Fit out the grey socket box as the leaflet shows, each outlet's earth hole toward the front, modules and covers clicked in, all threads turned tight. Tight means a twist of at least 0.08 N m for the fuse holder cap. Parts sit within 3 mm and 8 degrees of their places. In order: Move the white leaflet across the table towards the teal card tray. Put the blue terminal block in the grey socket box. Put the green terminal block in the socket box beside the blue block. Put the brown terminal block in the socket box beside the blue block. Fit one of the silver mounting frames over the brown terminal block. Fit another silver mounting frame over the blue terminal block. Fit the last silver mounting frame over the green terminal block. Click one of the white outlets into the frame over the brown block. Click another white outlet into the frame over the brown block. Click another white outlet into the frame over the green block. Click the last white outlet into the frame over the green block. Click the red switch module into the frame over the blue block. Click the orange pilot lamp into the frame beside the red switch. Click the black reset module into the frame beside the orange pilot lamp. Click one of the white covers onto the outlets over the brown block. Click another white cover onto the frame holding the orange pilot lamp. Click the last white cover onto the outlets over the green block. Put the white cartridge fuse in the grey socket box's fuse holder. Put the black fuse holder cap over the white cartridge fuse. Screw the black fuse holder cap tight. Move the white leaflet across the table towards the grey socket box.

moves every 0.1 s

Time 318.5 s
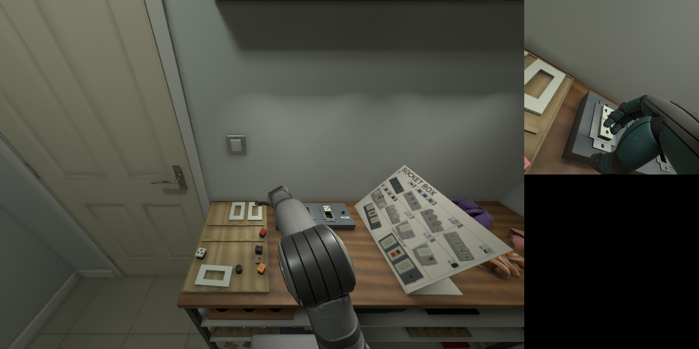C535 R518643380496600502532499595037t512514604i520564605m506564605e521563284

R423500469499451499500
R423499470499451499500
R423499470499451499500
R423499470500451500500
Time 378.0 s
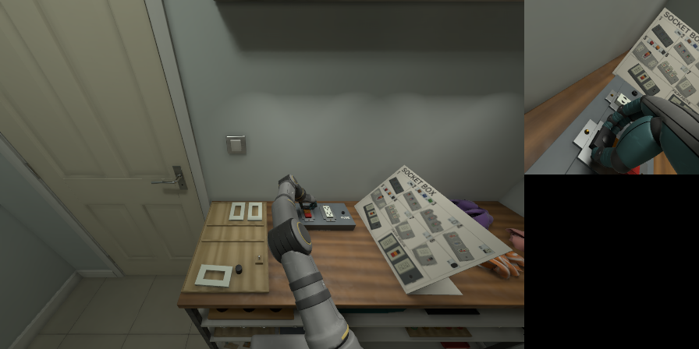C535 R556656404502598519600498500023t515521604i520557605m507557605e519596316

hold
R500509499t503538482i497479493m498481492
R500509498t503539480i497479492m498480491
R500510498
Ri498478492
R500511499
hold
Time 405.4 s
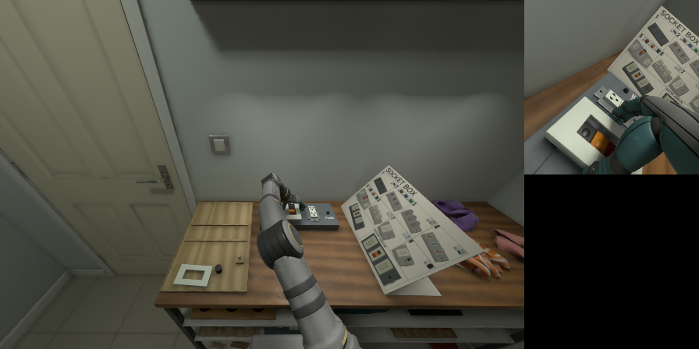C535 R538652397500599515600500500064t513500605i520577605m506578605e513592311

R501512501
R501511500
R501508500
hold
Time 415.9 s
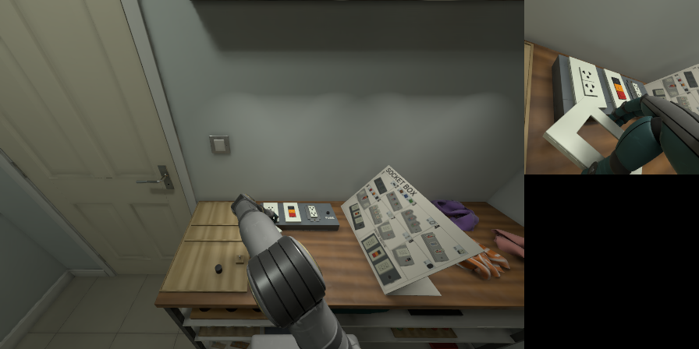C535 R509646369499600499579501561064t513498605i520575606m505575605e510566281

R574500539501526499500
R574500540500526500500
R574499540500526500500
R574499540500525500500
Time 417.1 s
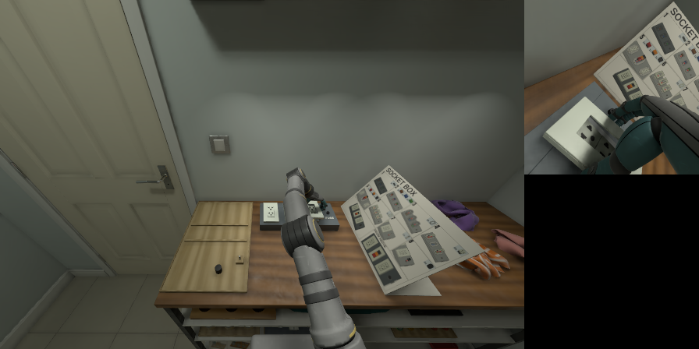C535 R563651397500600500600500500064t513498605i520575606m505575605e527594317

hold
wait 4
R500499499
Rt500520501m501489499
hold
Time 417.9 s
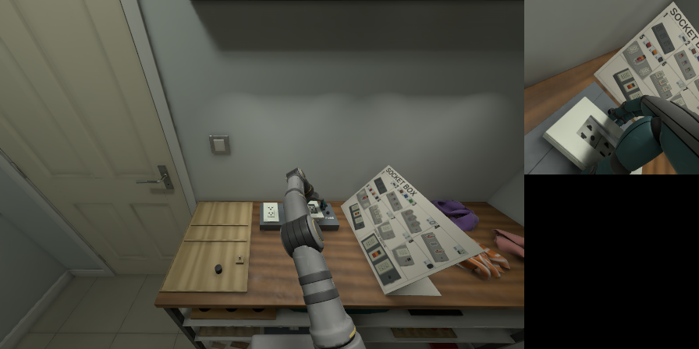C535 R563651397500600500600500500064t513498605i520575606m505575605e527594317

hold
R501500500502500500500
R501500500504500500500
R502501500507500499500
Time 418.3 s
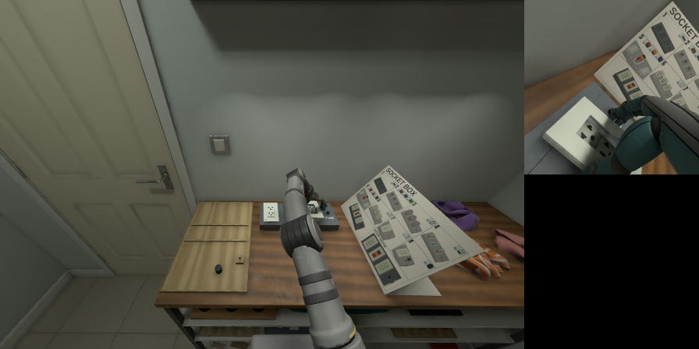C535 R563652397500600502600500500065t512498605i520575606m506575605e526593317

R503503499509500498500
R503505499508500498500
R501507499506500499500
R501509500
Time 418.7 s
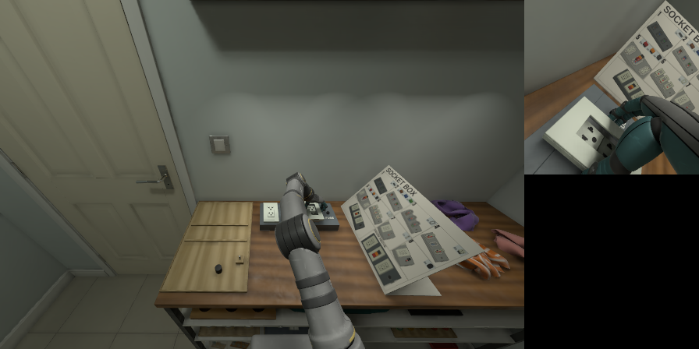C535 R563653398502599511600498500065t512498605i520575606m506575605e523590314

R501510500
R501509500
R501507500
hold
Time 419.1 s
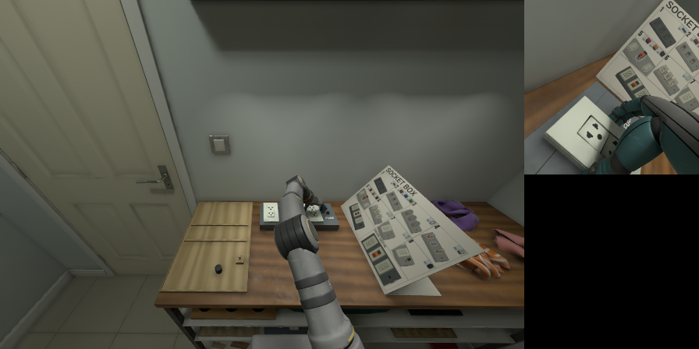C535 R563656398502599512600498500065t512498605i520575606m506575605e522591314

hold
hold
Rt501515501i499492500m499492499
R500499500t500505501i500497500m500497500
Rt500499500i500501500m500501500
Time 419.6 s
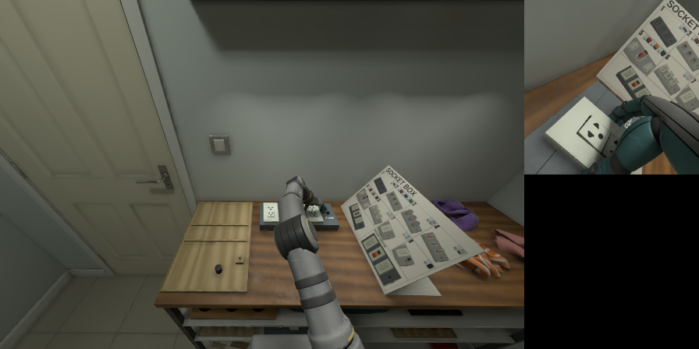C535 R563656398502599512600498500065t512497605i520576605m506576605e522591315

R500497499t500499500i500501500
R500493499t500499500i500502500m500502500
R501488499t500498500i500502500m500502500
R501488500500499500500i500503500m500503500
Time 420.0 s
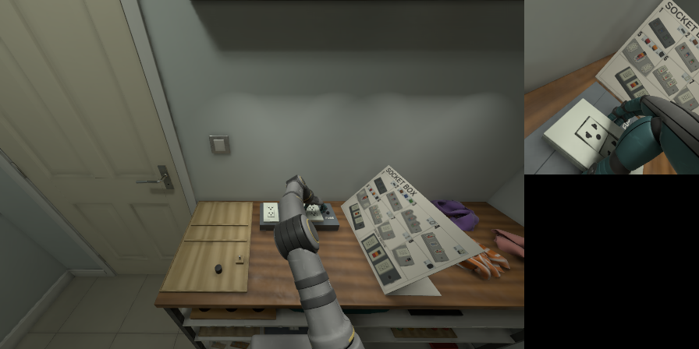C535 R563655398502599512600498500070t513495605i520578605m506578605e522590314

R501491500499496500500i500504500m500504500
R500496501498488500500i500504500m500505500
R500498501497478500500t500502500i500503500
R500499501496466500500
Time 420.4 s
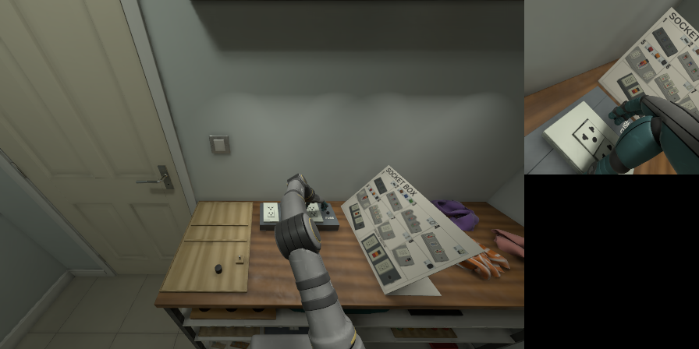C535 R563653398501599510599498511076t513494605i520583605m506583605e523587312

R500499500495456500500t500501500m499501500
R500500500494451499500
R499499500494451498500
R499499501496459497500
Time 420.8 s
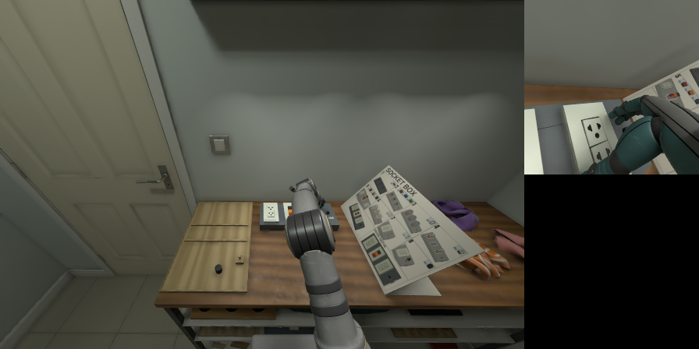C535 R563653398498600504584500554075t513495605i520583605m505584605e528577307

R499499501497468498500
R500502501498481499500
R500505500499490500500
R501509500
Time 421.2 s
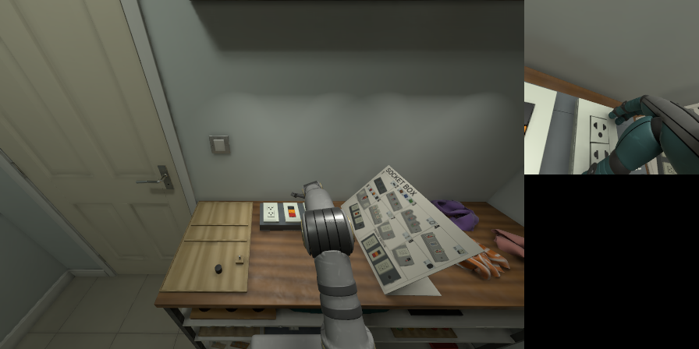C535 R563653398500600500559500581075t513495605i520583605m505584605e534574305

R500512500
R501513499
R500514499
Rm501500501
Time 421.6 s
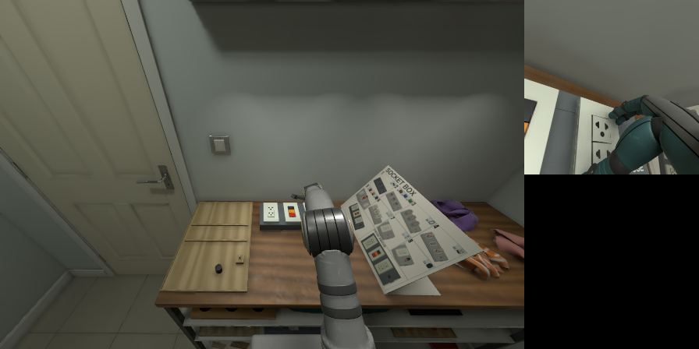C535 R563654399500600501558499581076t513494604i520583605m505584604e534574306

hold
hold
R500502500
R500492500
R500482500i500501500
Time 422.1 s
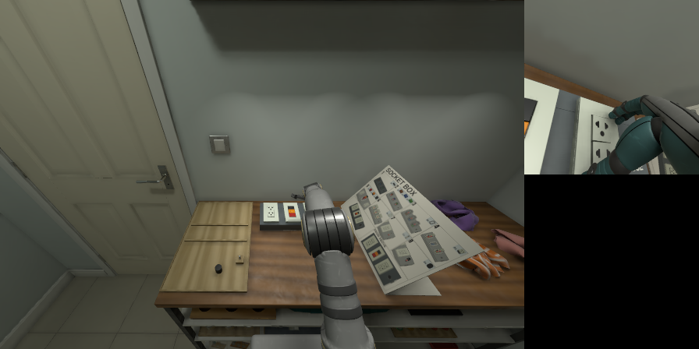C535 R562653398500600500558500581076t513495605i520583605m506584605e534574305

R501474500m500500501
R501478499
Ri500499500
hold
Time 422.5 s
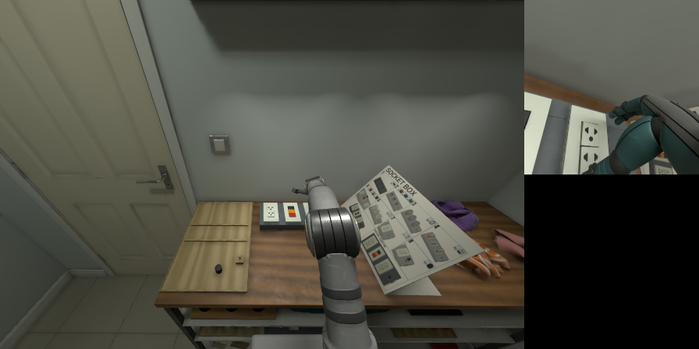C535 R563647398500600500558500581076t513495605i520584605m506584606e535572303

Rm500500499
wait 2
Rt500499500i499501500m499495500
Rt500498499i497503499m499480495
Rt500496499i494505499m499461479
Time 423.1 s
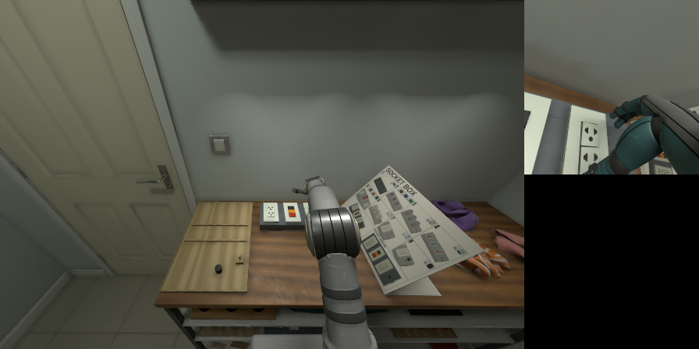C535 R563647398500600500559500581073t513494604i519584605m505577604e535572303

Rt500495499i494505499m500462465
Rm500475465
Rm500491481
Rm501497491
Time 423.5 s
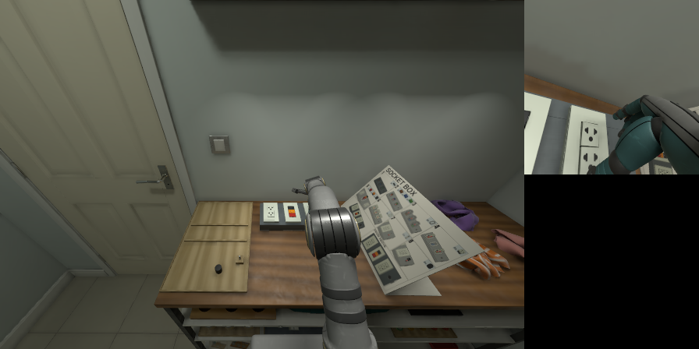C535 R563647398500600500559500581060t513489603i513587604m505537566e535572303

Rm501499496
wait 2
Rm500500499
R500499500t500506501i499498500
R495490497500500499500t500510500i499493500
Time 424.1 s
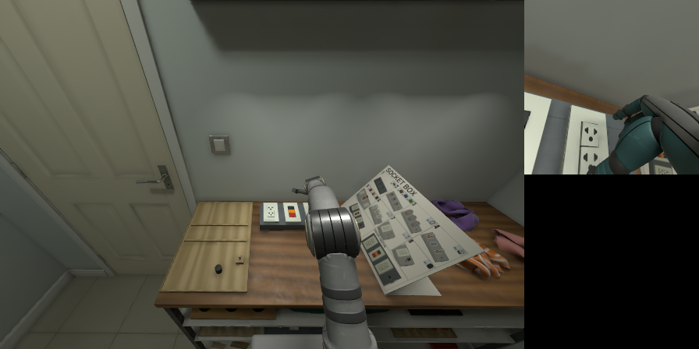C535 R563647398500600500559500581058t513491603i513587605m506537563e535572303

R489479493499500499500t500513495i500488493
R474476483498499497500t500513488i500489490
R460481473497498496500t500511488i500490487
R446490464496498494500t501510491i501491492
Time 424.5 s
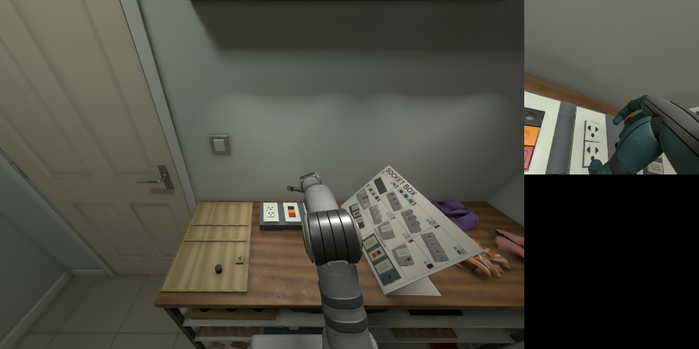C535 R555640393503600498558500582034t513508595i513571596m506537562e531567297

R438495459495498494500t501511496i501490496
R433499456495498493500t501509498i501491499
R431500455495498493500t501511499i501489499
R431500454495498493500i501495500
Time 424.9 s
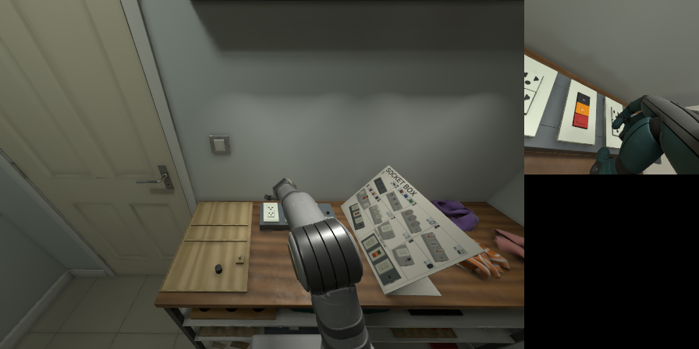C535 R537639381509599494556500583018t514518591i514561592m506537562e524562286

R431500454494498493500i501495500
R431501454494498493500t500504500i500496500
R430503454494498493500t499495500i500496499
R430512454495497492500t500495500i500499500
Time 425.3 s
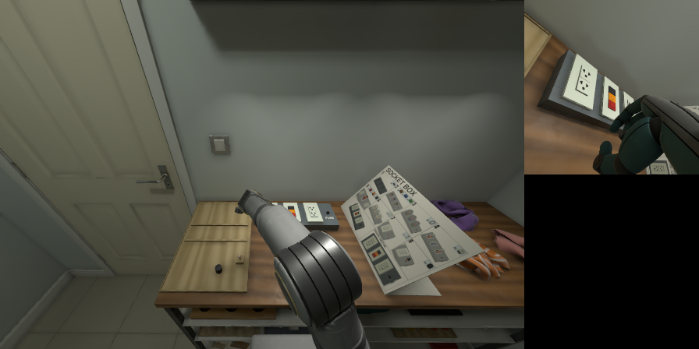C535 R511639363518598488554500584008t514524590i515553592m506537562e519561279

R431521454495497492500t500501500i500499500
R436532458495498493500t501503500e463518494
R444538462496498494500t500504500
R458535472497499496500t500502499i500497499
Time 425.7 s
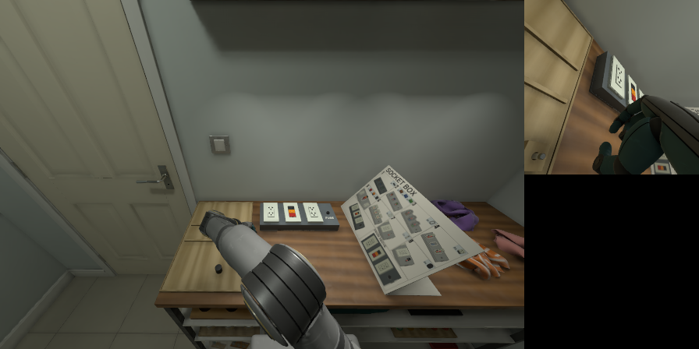C535 R491647350526595485551500586008t514524591i515553592m506537562e507567277

R473526481498499498500t500499500i500500501
R487515491t500501499i500498499
R495507496499500500500t500501500i500501500
hold
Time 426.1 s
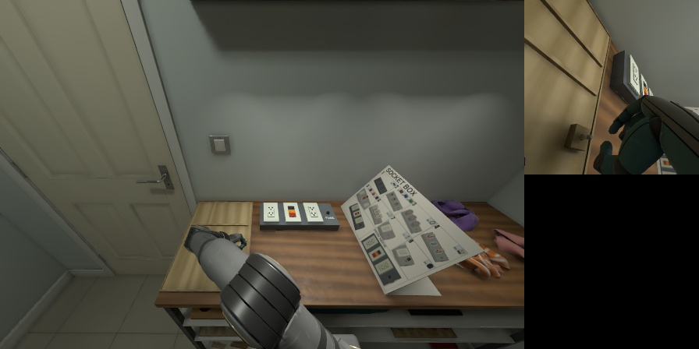C535 R482655343530594483550500586006t514525590i515551591m506537562e502571277

hold
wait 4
R502500501
hold
hold
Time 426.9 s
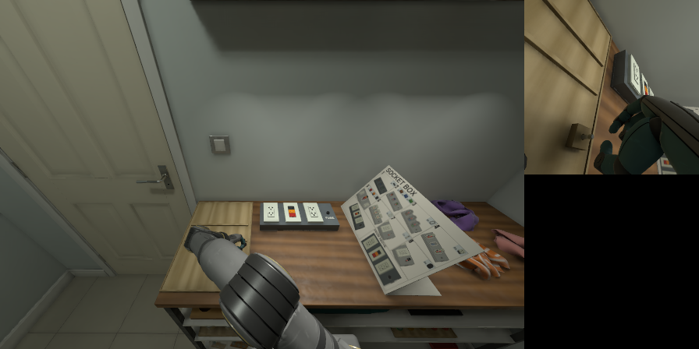C535 R482656343530594483551500586006t514526590i515552591m506537562e502571277

R501499501
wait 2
R501502500
R501505500
R501510500
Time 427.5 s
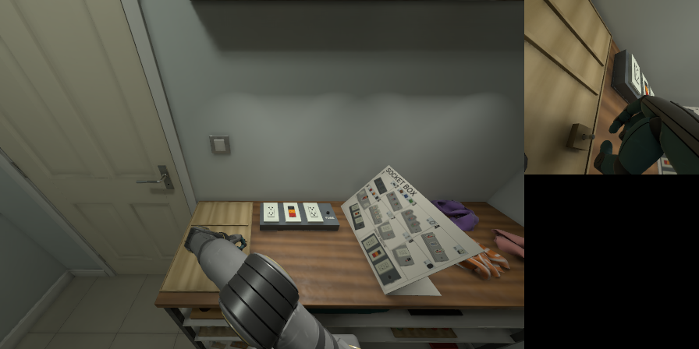C535 R482656343530594483551500586006t514526590i515552591m506537562e502571277

R501515501
R501518501
R501518501500499500500
R501514501
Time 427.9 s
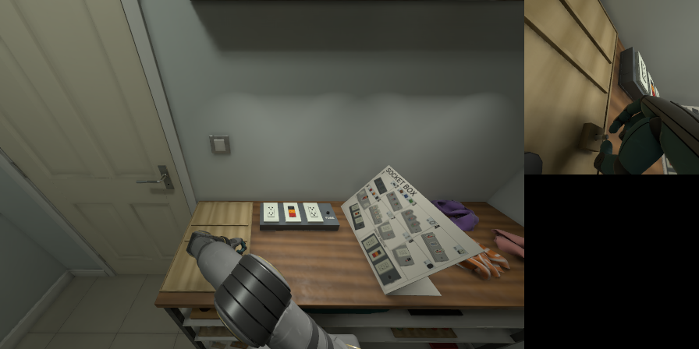C535 R482662344530594483550500586006t514526590i515552591m506537562e500573278

R501510501
hold
hold
R501500500
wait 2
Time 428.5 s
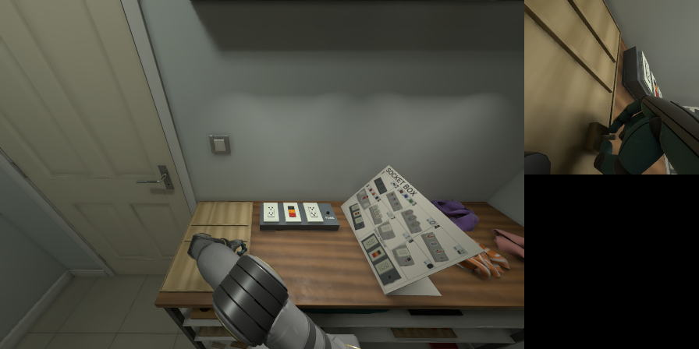C535 R482665344530594483550500587006t514526590i515552591m506537562e499574278

Rt500504500i500495500
hold
Rt500504500
Rt500503500i500495500
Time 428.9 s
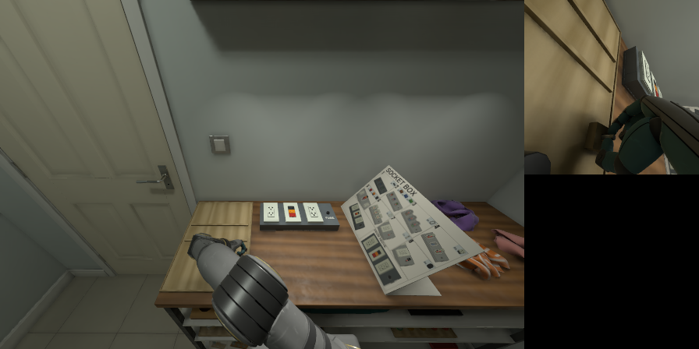C535 R482664344530594483550500587000t514530590i515548592m506537562e499574278

hold
Rt500500501i500497500
Rt500500499i500499498m500500499
Rm500500497
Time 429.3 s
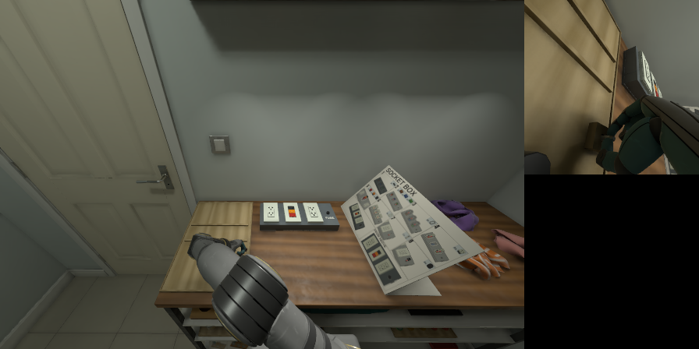C535 R482664344530594483550500587000t514529591i516546592m506537562e499574278

R501499500t501503499i501497499
R501497500t501503499m500500497
R501494500i500498500
R501491501m500500498
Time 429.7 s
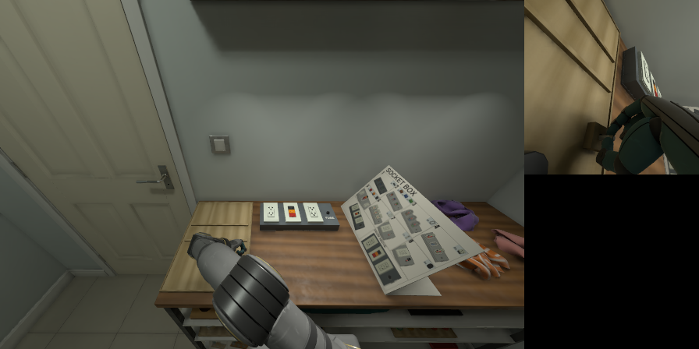C535 R482664343530594483550500587000t515530590i516545592m506537559e499574278

R501488501
R501487501
R504484502
R510480505499499500500
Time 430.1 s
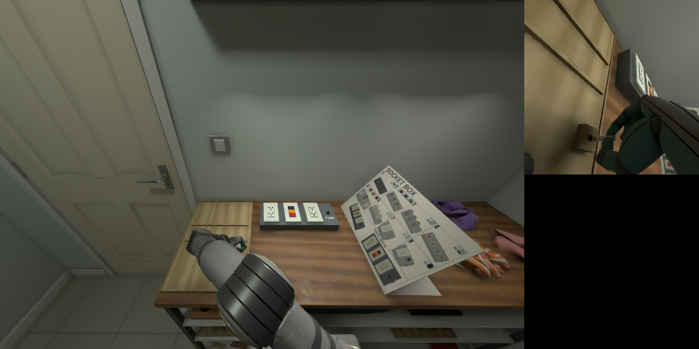C535 R482659344530594483550500587000t515530590i516545592m506537557e501572277

R523474512500497501500
R539466521500494501500
R554466529501492501500
R565475534500490501500
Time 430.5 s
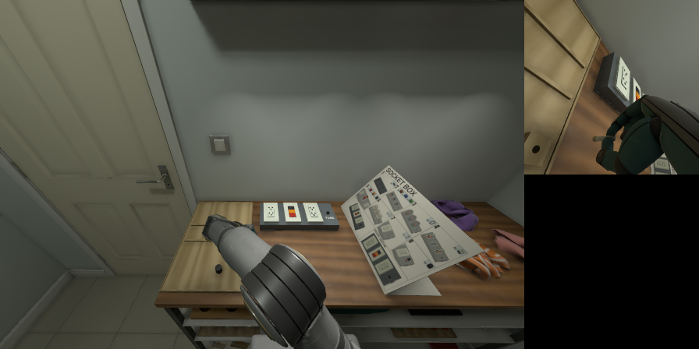C535 R493650350530594485545500589000t515530590i516545592m506537557e509565277

R571487537500489501500
R574495538501488501500
R574498539501489501500
R575499538501489501500
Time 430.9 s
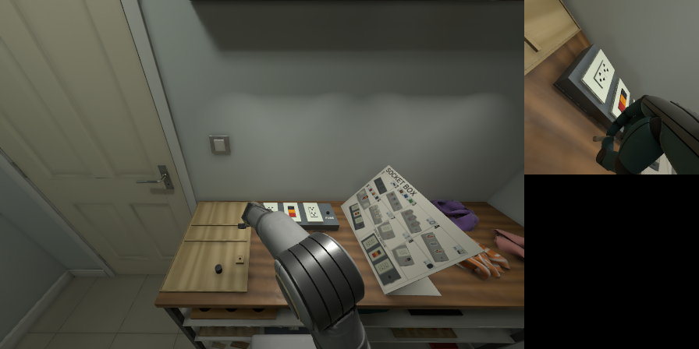C535 R520646364530595489531501595000t515530590i516545592m506537557e520561279

R574500539501489501500
R574500539501488502500
R574499539501488502500
R574499539501488502500
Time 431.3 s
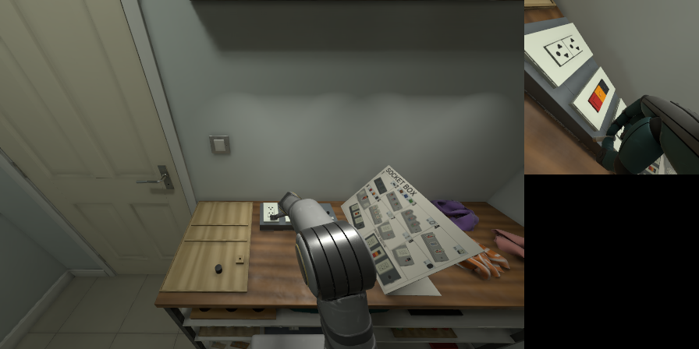C535 R544646377530595493518501598000t515530590i516545592m506537557e527561285

R575499539501489501500
R574500539501489501500
R572500538501489502500
R567500536501489502500
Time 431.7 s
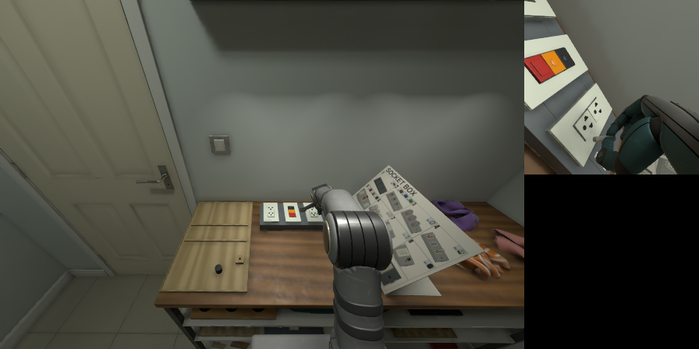C535 R569647390529596497505501600000t515530590i516545592m506537557e540565295

R556504530501491502500
R541514522501494502500
R524518513501496501500
R511514506501498501500
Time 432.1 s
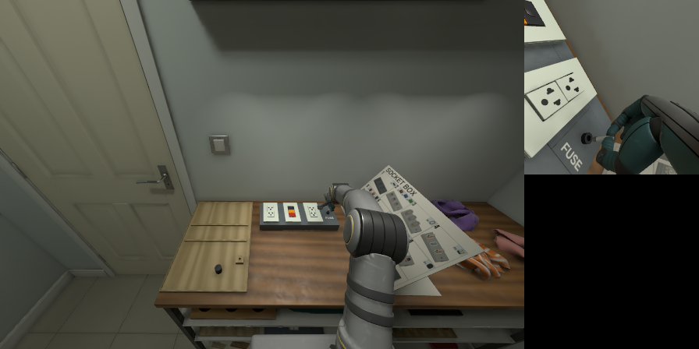C535 R582650397528596500498501600000t515530590i516545592m506537557e554571302

hold
hold
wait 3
R499500500
hold
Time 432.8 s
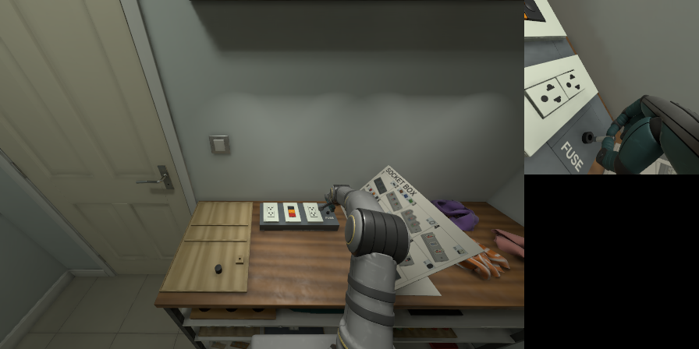C535 R583651397528596501497500600000t515530590i516545592m506537557e555572302

R499500500
hold
hold
R499501500500500498500
R498502501500500495500
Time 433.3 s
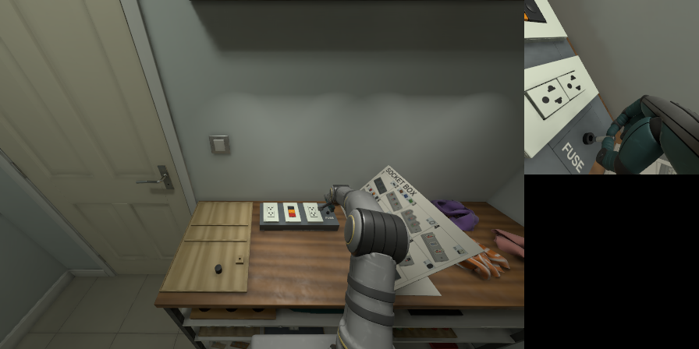C535 R582652397528596501497500600000t515530590i516545592m506537557e555572303

R497503501500500493500
R497503501500500493500
R498502500
R499501500
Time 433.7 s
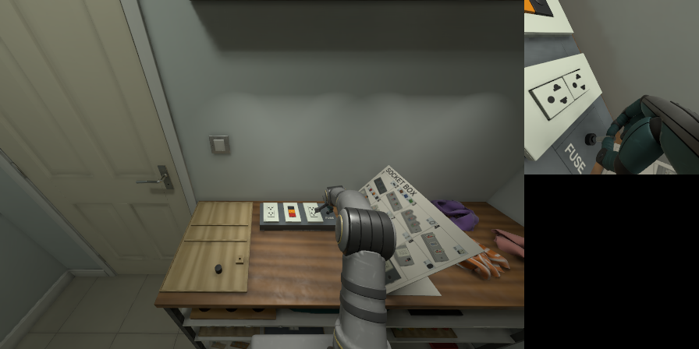C535 R582653398535594501498500600000t515530590i516545592m506537557e550572304

R500500500500500499500
hold
hold
hold
R500501500
